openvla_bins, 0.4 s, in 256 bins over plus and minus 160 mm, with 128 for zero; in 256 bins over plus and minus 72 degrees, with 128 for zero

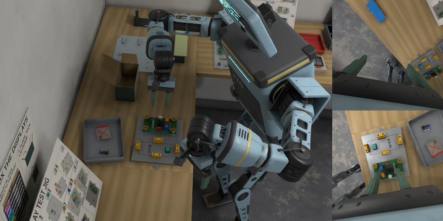R -27 -28 1797, -7 87 50, -100 -9 1, 43. L 90 205 1388, -5 70 71, -53 -62 58, 110. Base. Camera 1430, 5 -70 -71

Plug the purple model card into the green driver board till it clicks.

151 113 101 128 128 128 208 128 128 128 128 128 128 255 128 128 128
